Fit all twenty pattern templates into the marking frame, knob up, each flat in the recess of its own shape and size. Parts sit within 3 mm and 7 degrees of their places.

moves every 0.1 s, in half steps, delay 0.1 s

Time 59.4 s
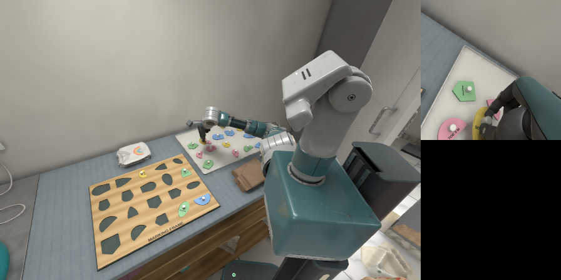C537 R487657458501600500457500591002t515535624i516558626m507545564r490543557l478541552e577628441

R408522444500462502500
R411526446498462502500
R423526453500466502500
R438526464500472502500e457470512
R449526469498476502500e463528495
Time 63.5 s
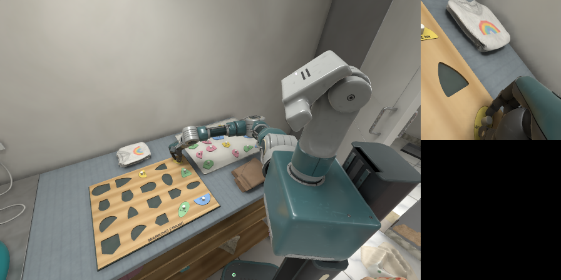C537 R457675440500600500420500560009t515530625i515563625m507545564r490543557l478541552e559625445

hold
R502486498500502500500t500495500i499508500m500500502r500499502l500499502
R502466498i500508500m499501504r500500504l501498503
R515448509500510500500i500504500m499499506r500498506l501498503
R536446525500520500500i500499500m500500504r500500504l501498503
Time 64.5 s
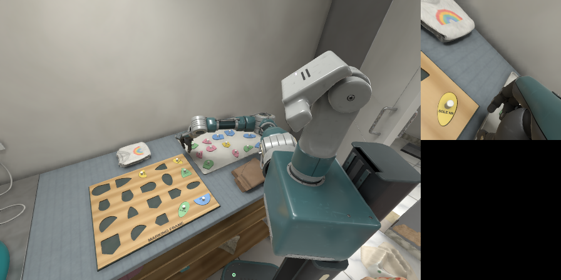C537 R474663451500600499438500578016t515525624i515569625m506543573r490541564l479539558e572625444

R594496557502534498500r500499501
R594506557502534498500r500499501
R590514556502534498500
R585518554500532498500
R570520544500526500500
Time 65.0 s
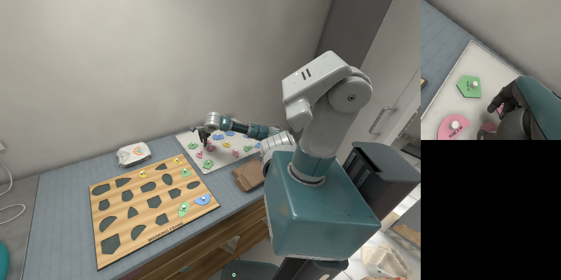C537 R498665467500600499466501594017t515525624i515569625m506544574r490540566l478539559e587636434

R551522531502520500500
R528516517502512500500
R511506505
R502500500
hold
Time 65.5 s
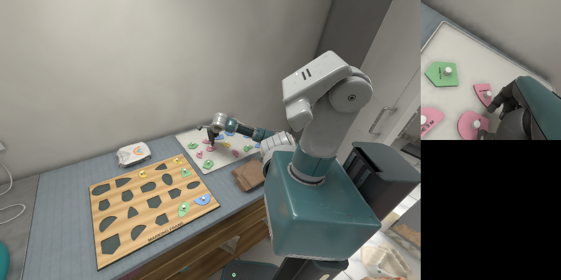C537 R504668471500600500472500596017t515525624i515569625m506544574r490540566l478539559e591639430

Rt500501500i500499500
R500506498500500498500t500502500i500498500
R498514496t501507499i501494499m500500498r500500499l501501499e500494504
R496520496t500503500i500497500m500500501r500500501l501500500
R498524498t500503499i500497499m500499500r499500500
R498524498t499498500i499501500m500500501r500500501l500500501
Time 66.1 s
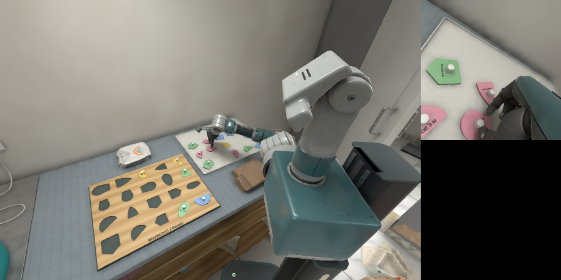C537 R503673471501600500472501596009t515530624i515565625m506543574r490540566l479539559e591639430

R500524498t500501500i500499500
R500518498t500498501i500502501
R502514498t500504500i500497500
Rt500504500i500496500
Rt500505500i500495500
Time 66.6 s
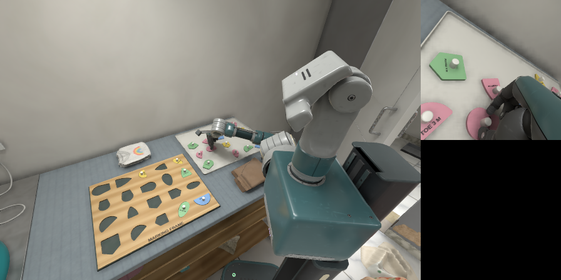C537 R503676471500600500472500596006t515532624i515563625m507544574r490540566l479539560e591640429

R500500498t500504500i501496500
Rt500502500i501495500
Rt500499500i501495500
Ri500495500
Rt500504499i500498499
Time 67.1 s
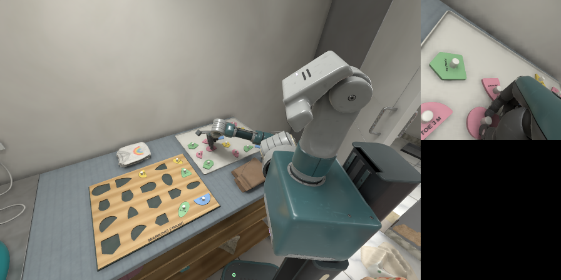C537 R503676471500600500472500596004t515532625i516557626m507544574r490540566l479539560e591640429

R502484498t501510498i501495498m500500497r500500497l500500498
R500460496500498500500t501511497
R482442484502488500500i501494498m500500497r500500497l501500497
R460442464500474500500t500507498i501493498m500500497r500500497e484476524
R438454442500466500500m500500497r500500497l501500497e473472529
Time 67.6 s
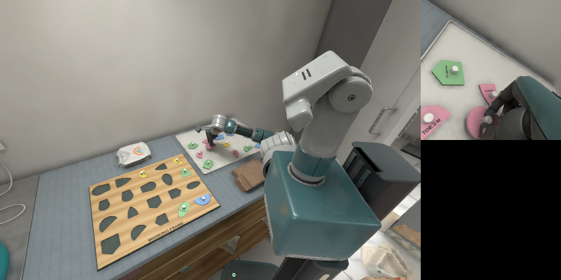C537 R500667467501600500464500593001t515535624i516559626m507544570r490540563l479539557e589638432

R425470427500462500500m500500497r500500497e463470532
R418480421500462500500e457468534
R416484420498462502500m500500497r499501498l500501498e449464535
R416484420498462502500e443456535
R416484420500460502500e437444536
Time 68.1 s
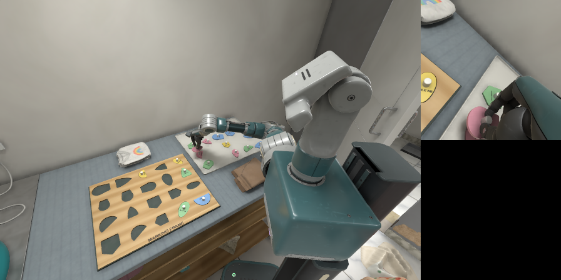C537 R479662448501600500436500576001t515535624i516559626m507544566r490540559l479540553e577628441

R425486429500464502500m500501498r500501499l500501499
R438490440498472502500
R449490449498476502500
R453492454498478500500r500501499
R458494460500482500500e458484506
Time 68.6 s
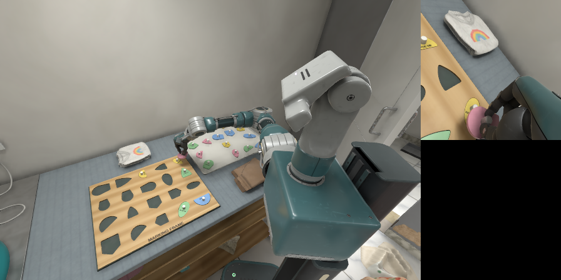C537 R464660433501600500418501557002t515535624i516559626m507545564r490541558l479541553e563610448

R460494462500484502500e465548491
R462498457498482502500e464572483
R462498459498482500500
R449502447498476500500
R431508430498468500500
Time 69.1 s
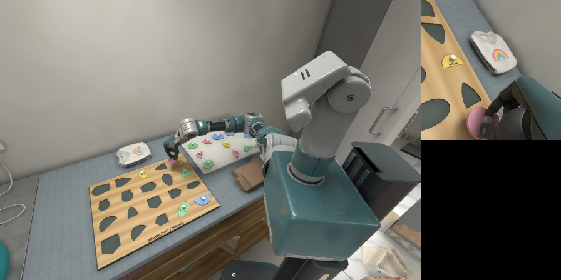C537 R453659423500600500410500543002t515535624i516559626m507545564r490542557l479541553e551625445

R420510419500462500500
R418510415500460500500
R420512417500460500500
R422514417500462502500
R422514419500462502500
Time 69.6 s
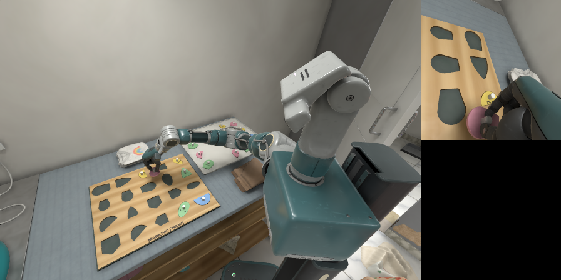C537 R432662403501600500401501510002t515535624i516559626m507545564r490542557l479541553e529638433

R422514419498462500500
R422516421498462500500
R426520423498464502500
R442522437500470502500
R460522456500478502500
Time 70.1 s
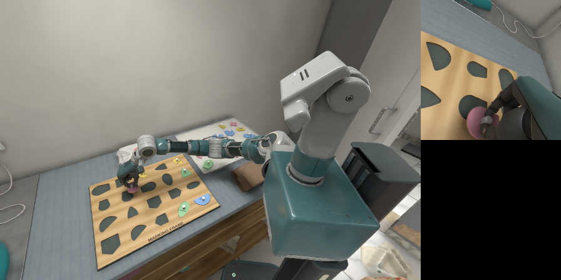C537 R412667383501600500403501477002t515535624i516559626m507545564r490542557l479541553e510641419

R480514476500488502500
R493506491t502506498i501492497
hold
R502500500500500500500
hold
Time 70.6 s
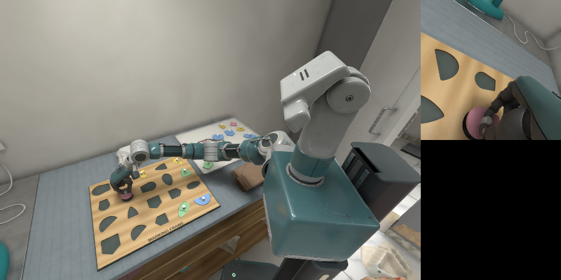C537 R410669381500600500404500473002t516534624i516558625m507545564r490542557l479541553e508641416

R502498498
hold
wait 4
R502504502492498503500t500508498i501494498
R502510504486496505500
R502514504484496505500
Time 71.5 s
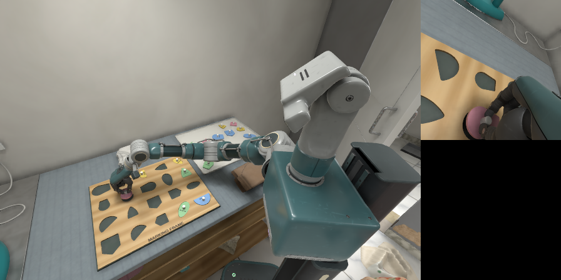C537 R410670381499600497404498472002t516534624i516558625m507545564r490542557l479541552e509642417

R502512502486498505500
R502512500
R502508500
R502504500
R502502502504500500500
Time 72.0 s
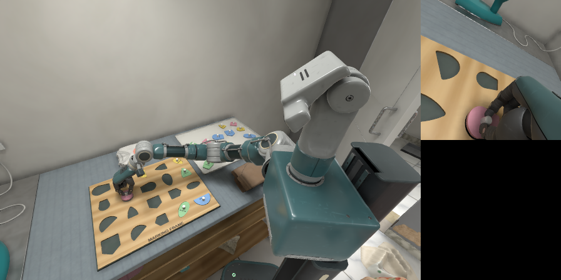C537 R409673382496599490404493471002t516535624i516558625m507545564r490542557l479541553e511644417

R502506498516500498500
R501508492528500495500
R501506490522500496500
R501500494510500499500
hold
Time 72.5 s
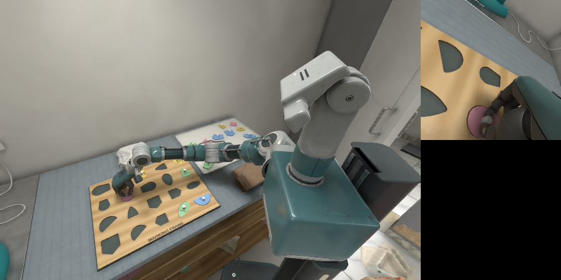C537 R409674382499600503404500471002t516535624i516558625m507545564r490542557l479541552e509643416

hold
Rt500505499i500494499
Rt500502500i500498500
Rt500499500i500501500
Rt500499500
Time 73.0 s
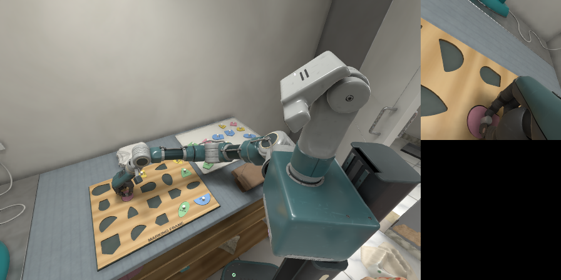C537 R410674382498600503404500471003t516534625i516559626m507545564r490542557l479541553e509643416

Rt500498499i500502499
Rt500498500i500502500
Rt500497500i500503500
Rm500499503r500500502l500499502
Ri499502500m500498504r500497503l500500503
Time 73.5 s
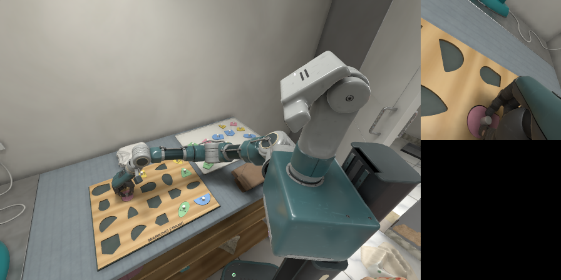C537 R410674382498600503404500471007t516531624i516562625m507545564r490542558l479541553e509643416

Rm500500503r500499506l500500503
R502494498t500498500i499503500m500498504l500500503
R502474500t500495500i500505500m500498504
R508452503498500500500m500499504r500500502l500500502
R538450523496502500500i500503500r500500502l500500501
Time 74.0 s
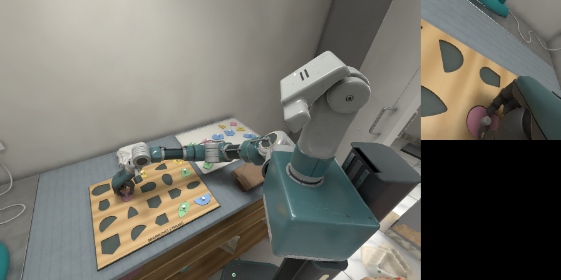C537 R410671382498600503404499471012t515527624i515567625m507542571r490541564l478541557e509642417

R572462541496504498500m500501502
R596480557498506498500r500500501l500499501
R602486561m499501502
R602492561498504498500
R602492561498504498500l501500501e607456568
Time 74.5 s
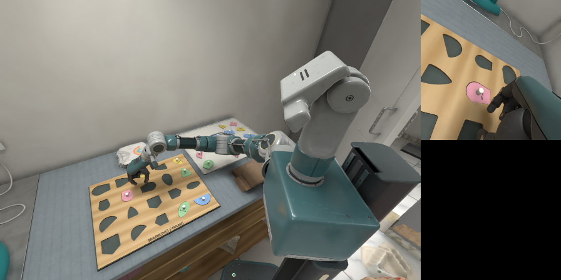C537 R432664396499600501403499474016t515525624i515569625m506543574r490540566l478540559e529638433

R602492561498504498500
R600490561500504500500l501499501
R589492552500504500500
R577494545500504500500
R568494540
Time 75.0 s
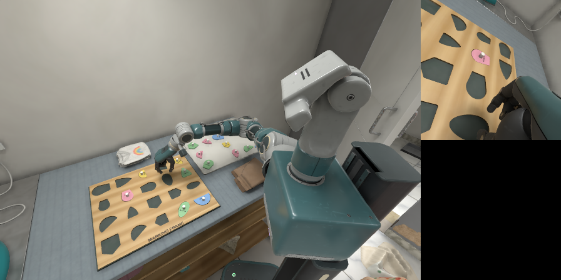C537 R456663410499600500402499478016t515525624i515569626m506543574r490540566l479539560e556617447

R557492533
R551492525e508300499
R546494524502502500500
R549494530
R566494538500502500500
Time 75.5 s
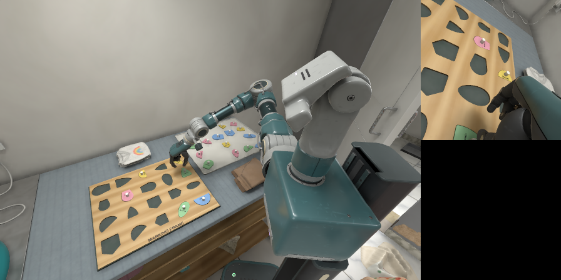C537 R469662417500600500402500479016t515525624i515569626m506543574r490540566l479539560e562575447

R587494548500502498500
R602492557500504500500
R606492558500504500500e592470473
R602496557500504500500e615514481
R595502551500504498500e615532481
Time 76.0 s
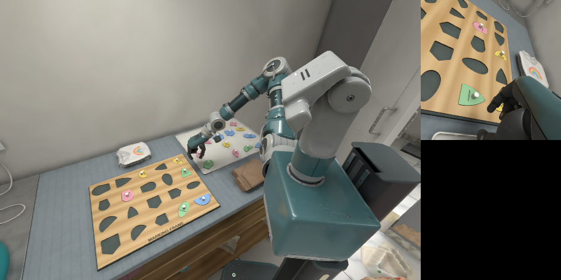C537 R491661431499600500401499483016t515525624i515569626m506543574r490540566l479539560e580559438

R595506549
R599506553500502496500
R602506555500504498500
R604506557500504498500
R604506559500504498500
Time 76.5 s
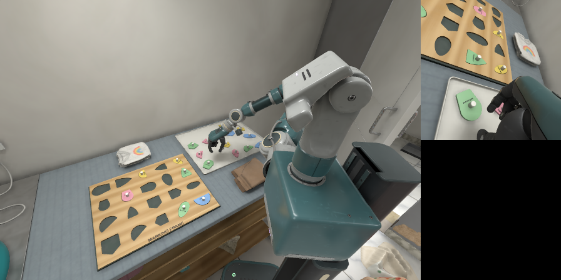C537 R516662445499600500401499487016t515525624i515569626m506543574r490540566l479539560e607569429

R602506559500504498500
R602506559500504498500
R602504559500504498500
R602504559500504498500e539530468
R602504559500504500500e530528475
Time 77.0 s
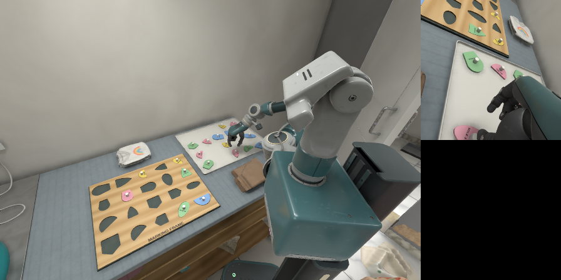C537 R542664460499600499400499490016t515525624i515569626m506543574r490540566l479539560e622579418

R600504557500504500500
R600504557500504498500
R598504557502504498500
R596506557502504498500
R585510550500504498500
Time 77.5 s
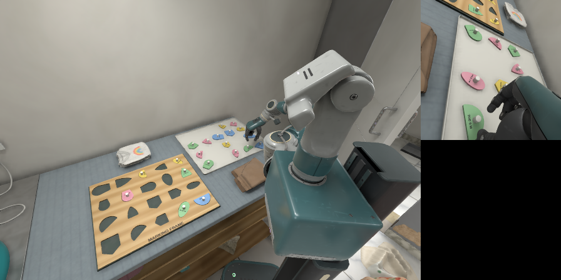C537 R571665477499600500400499494016t515525624i515569626m506543574r490540566l479539560e627586414

R564516538500504498500
R538516523
R515510509e493506509
hold
hold
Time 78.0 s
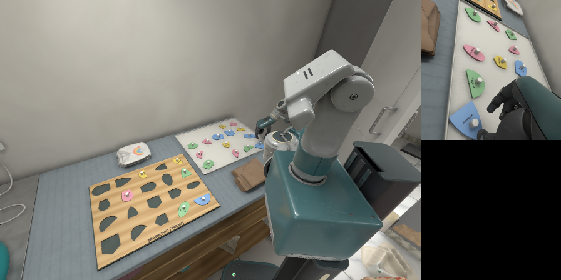C537 R581669483500600500400500496016t515525624i515569626m506543574r490540566l479539560e626590415

hold
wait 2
R496500498
R494500499
hold
hold
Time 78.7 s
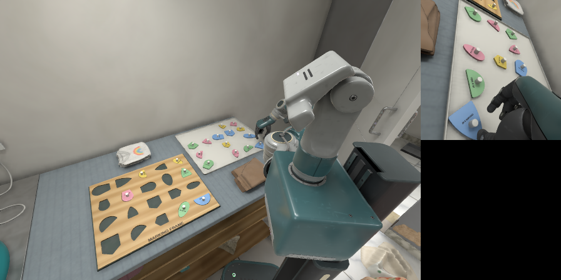C537 R580669483500600500400500496016t515525624i515569626m506543574r490540566l479539560e626590415

hold
R497506492i500498500
R499516488t500505499i500495499m500500499r500500499l500500499
R499524488t500502500i500498500m501500500r500500501l500501500
R497526492t500502500i500498500r499500500
R498526496t500505499i500495499m500500498r500500498l500500498
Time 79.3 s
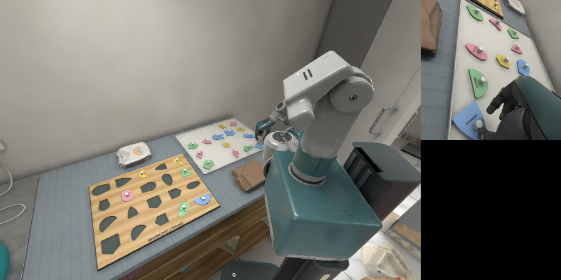C537 R580672482500600500400500496012t515528624i516567625m506543574r490540566l479539559e627592415

R498524496t500503500i500496500m499500501r500499500l500499500
R498518496t500503500i500496500r500500501
R498510498l500500501
Rt499503500i500496500
Ri500496500
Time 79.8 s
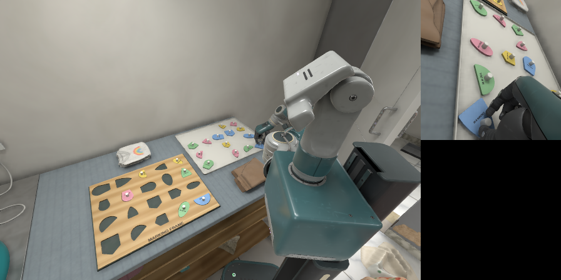C537 R580677482500600500400500496005t515532624i516561625m506543574r490540566l478539560e626595415

R498500498t499503500i500496500
Rt500503500i500495500
Rt501502499i501497499m500500499r500500499
Rt501506498i501494497m500500497r500500497l501500498
hold
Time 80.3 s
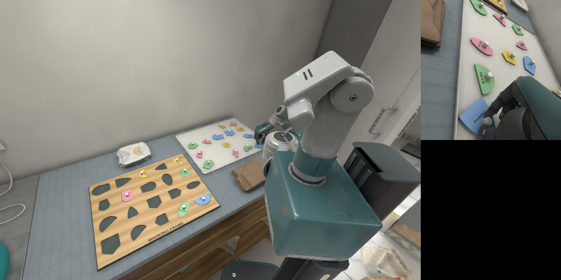C537 R580677482500600500400500496002t515533624i516558626m506543574r490540566l478539559e626595416

Rt501508498i501494498m501500497r500500497l501500497e502518500
Rm501500497r500500497
R500498496m500500497r500500497l501500497
Rt501506498m500500497r500500497
R498484498
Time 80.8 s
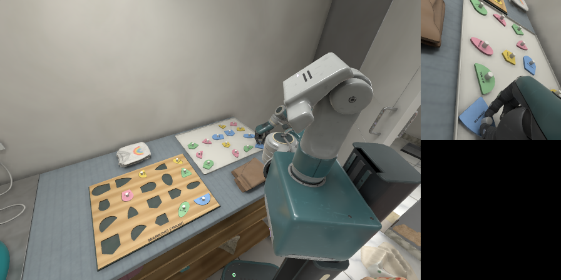C537 R580677481500600500400500496001t515535624i516558625m506544569r490540561l479539555e627596415

R496460498m500500497r500501498l500501498
R479438492500504500500
R454430480500508500500e518516476
R429436467500510500500m500501498r500501499l500501499
R410448460500512500500
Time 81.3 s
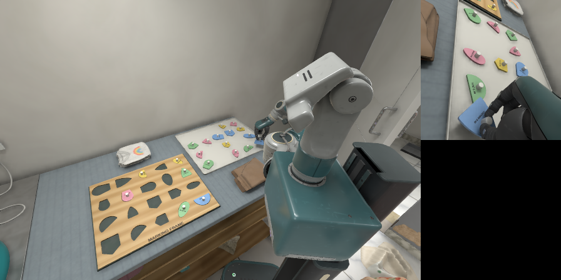C537 R572664478500600500400500500001t515534624i516558625m507544566r490541559l479540553e630595410

R398458457500510500500
R393460456500510500500r499501499
R395464454500510500500
R395468454500512500500e472446527
R393470454500512502500
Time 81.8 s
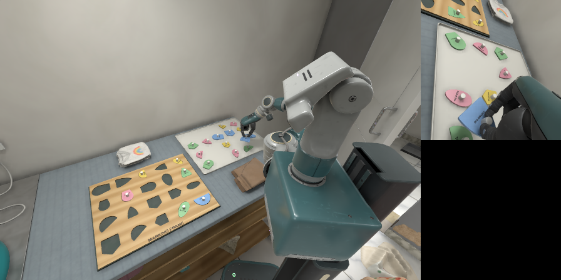C537 R546654467500600500400501509002t515534624i516558625m507545565r490542557l479541552e627583413

R391470454500512502500
R391474454500512502500e452452541
R391476454502512500500e442450544
R391478452502512500500e428448547
R391482452500512500500e416444546
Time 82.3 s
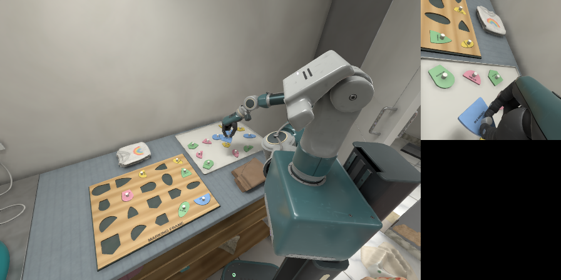C537 R519647456501600500402501519002t515534624i516558625m507545565r490542557l478541552e613568423

R391484452500512502500
R389486450500512502500
R389486450500512502500
R391490450500512502500e421528556
R393496452500512502500
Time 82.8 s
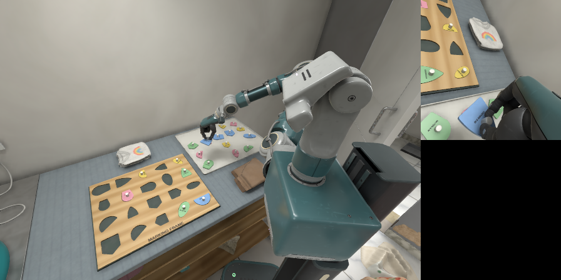C537 R494644445501600500404501527002t515534624i516558625m507545565r490542557l478541552e590561435

R393504452500512504500
R393512452500514502500
R393514450500514502500
R393516450500512500500
R395516450500512500500
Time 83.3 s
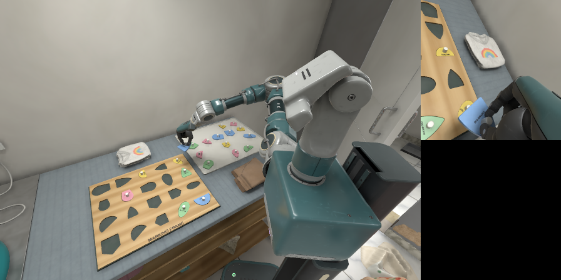C537 R467646433500600500407500537002t515534624i516558625m507545565r490542557l478541552e565589449

R397520449498512500500
R397524447500510500500
R399526447500510500500
R399528447502510500500
R399530449502510500500
